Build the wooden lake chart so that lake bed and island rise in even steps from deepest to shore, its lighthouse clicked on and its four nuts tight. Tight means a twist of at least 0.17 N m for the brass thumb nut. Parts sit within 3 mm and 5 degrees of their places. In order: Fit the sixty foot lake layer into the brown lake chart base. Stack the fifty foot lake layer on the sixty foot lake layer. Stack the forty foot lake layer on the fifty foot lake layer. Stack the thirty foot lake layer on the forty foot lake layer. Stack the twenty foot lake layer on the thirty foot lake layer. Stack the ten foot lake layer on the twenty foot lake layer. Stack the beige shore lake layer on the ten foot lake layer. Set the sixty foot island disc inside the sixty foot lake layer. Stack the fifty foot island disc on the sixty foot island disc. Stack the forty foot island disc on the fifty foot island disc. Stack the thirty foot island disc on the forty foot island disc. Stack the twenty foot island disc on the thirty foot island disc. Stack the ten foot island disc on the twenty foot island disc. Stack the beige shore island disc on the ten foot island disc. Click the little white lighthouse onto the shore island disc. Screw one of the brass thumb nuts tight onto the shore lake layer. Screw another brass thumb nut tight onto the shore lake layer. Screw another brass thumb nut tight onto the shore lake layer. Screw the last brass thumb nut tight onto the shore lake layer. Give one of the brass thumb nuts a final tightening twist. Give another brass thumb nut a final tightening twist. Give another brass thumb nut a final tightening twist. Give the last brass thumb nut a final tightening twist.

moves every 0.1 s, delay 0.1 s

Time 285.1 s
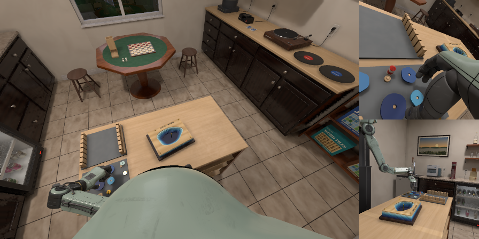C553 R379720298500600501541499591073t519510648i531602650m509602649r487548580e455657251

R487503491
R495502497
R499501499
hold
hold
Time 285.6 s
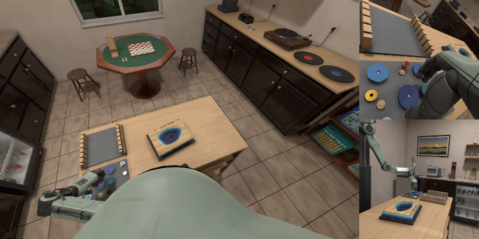C553 R373721293500600500538500593073t519510648i531602650m509602649r487548580e449654250

R500504500
R501509501
R501513501
R501516501
R501516500
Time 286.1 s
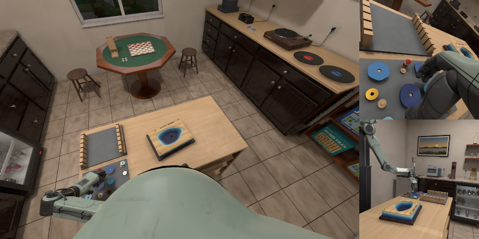C553 R373725293500600500538500593073t519510648i531602650m509602649r487548580e449654250

R500513500
R500509500
R500505500
hold
hold
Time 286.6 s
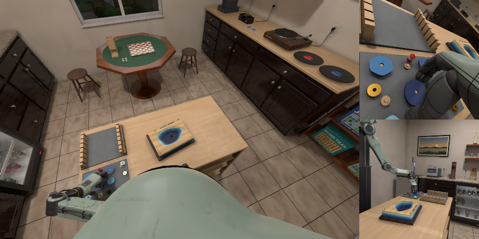C553 R373731293500600500538500593073t519510648i531602650m509602649r487548580e448653250

Rt500504500i500498500m500498500
Rt500507500i500494500m500495500
hold
Rt500505500i500495500m500495500
Rt500504500i500495500m500495500
Rt500504500i500495500
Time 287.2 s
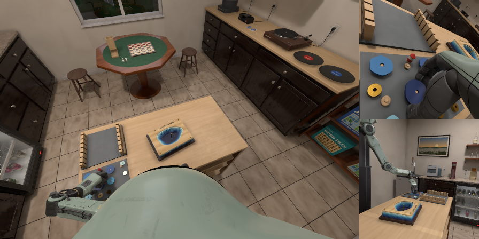C553 R373731293500600500538500593060t519517648i531596650m509596649r487548580e448653250

Rt500504500i500495500m500495500
Rt500499500i499500500m500496500
Rt501500500i499500500m499500500
Rt501506500i500498500m500499500r500500499
Rt501511499i500495499m500498499r500500496
Rt500512499i500494499m500496499
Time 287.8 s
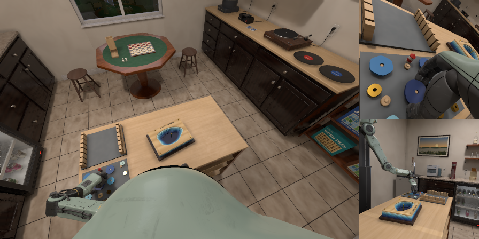C553 R373731293500600500538500593055t520518649i531593650m508593650r487549579e448653250

Rm500495499r500500496
R501499500t500511499i499493500m500494499r500500497
R501497500t501511499r500500497
R501493501r500500497
R502489502m500495499r500501497
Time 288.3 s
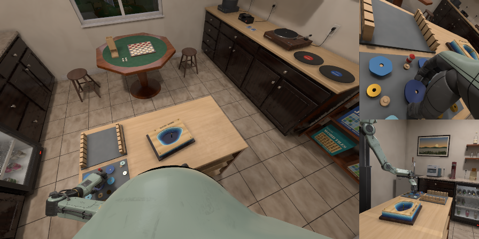C553 R373730293500600500538500593053t519519649i531592650m508592649r487549573e448653250

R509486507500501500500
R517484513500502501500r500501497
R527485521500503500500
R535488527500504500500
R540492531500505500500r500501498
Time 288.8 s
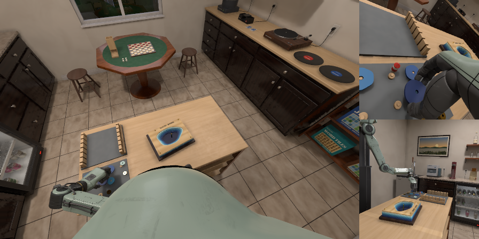C553 R382722300500600500541500591053t519519649i531592650m508592649r487550569e456657251

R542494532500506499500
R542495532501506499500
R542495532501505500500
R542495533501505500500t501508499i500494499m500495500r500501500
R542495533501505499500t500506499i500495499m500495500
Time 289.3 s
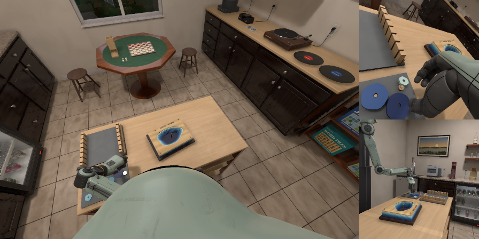C553 R406719318499600500550501587037t520530648i530586650m508587648r487551567e471662254

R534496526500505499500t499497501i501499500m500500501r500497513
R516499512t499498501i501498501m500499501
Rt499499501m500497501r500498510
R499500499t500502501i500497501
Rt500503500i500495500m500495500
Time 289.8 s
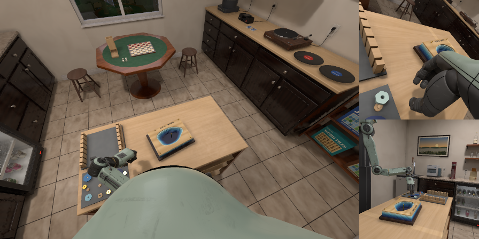C553 R417718326500600499555501584031t519532648i531581650m508582650r487548580e478663254

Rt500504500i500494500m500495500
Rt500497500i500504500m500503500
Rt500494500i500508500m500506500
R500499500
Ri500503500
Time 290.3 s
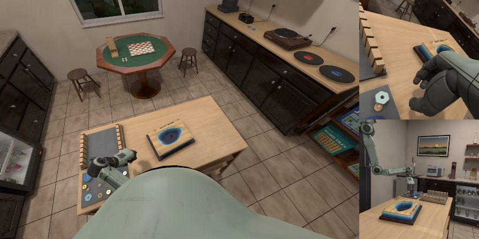C553 R417717326500600500555500584034t519530648i531583650m508583650r487548580e477663254

hold
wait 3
Ri500501500
Rt500494502i499508502m499493496
Rt500480503i496522503m498476480
Rt500468501i493530501m499470460
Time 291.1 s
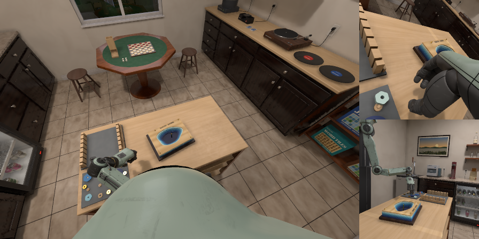C553 R417717326500600500555500584041t519524650i530590652m508580647r487548580e477663254

Rt500467497i490530496m501478449
Ri493519495m501491466
Ri496509497m501500483
Rm500500494
Rm500500496
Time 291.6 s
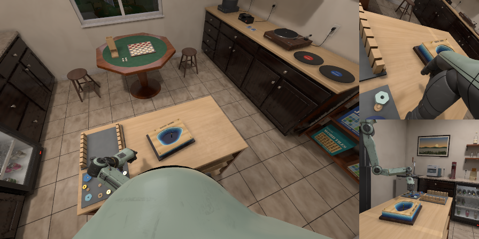C553 R417717326500600500555500584081t519488648i520623649m508553593r487548580e477663254

hold
Rt500506501i499498501
R499500499500498500500t500510501i499494501
R497500498500495500500t500512501i499491501
R495500495500491500500t500511500i500490500
R493500493500487500500t500511500i500490500
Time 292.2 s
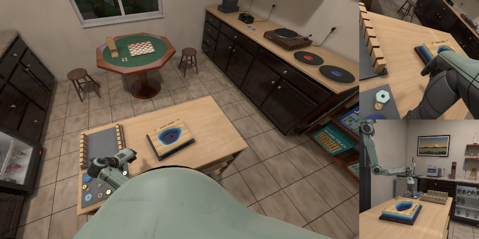C553 R416717326500600500552500586069t519497649i519618650m508552590r487548580e478664254

R491500492500484500500t500510499i500490500
R490500492500482501500t500508497i500490500
R490500492500482501500i500490494
R489500491500482500500t500505494i500494496
R489500491500482500500t500503497i500497498
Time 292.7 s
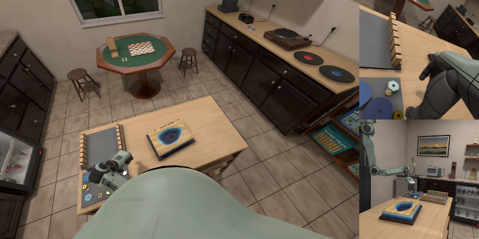C553 R411717322500600500524500597046t519512646i519601648m508552590r487548580e483665250

R489499491500482501500t500504502i500497502m500500498r500500499
R490500491500482501500t500499500i500499497m500500499r500501500
R491501492500482501500t500503497i500499499r500501500
R492503493500484500500t501506495i501497499m500500499r500500498
R493506493500487500500t500510497i501492501m500500496r500500496
